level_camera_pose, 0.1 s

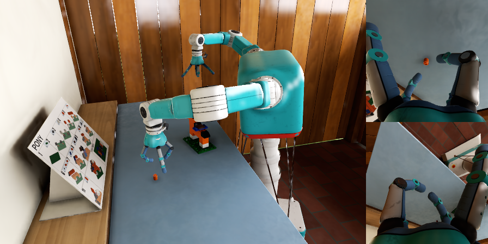R 64 452 1583, -1 100 0, 8 0 -100, 11, tips 0 -13 111, 96 0 108, 0 12 111, -92 0 112. L -131 577 877, 0 100 0, 94 0 35, 42, tips 0 32 114, 96 0 108, 0 -23 111, -94 0 110. Base. Camera 651, -2 43 90, 100 5 0
R516613646499600500508500400011t500500500i500500500m500500500r500500500 L467644469500600500594500535042t500500500i500500500m500500500r500500500 B500500500

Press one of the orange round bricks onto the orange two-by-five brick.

R516613646500600500508501400012r497500497 L465647465500600500594500535030t500493497m500505500r497500497
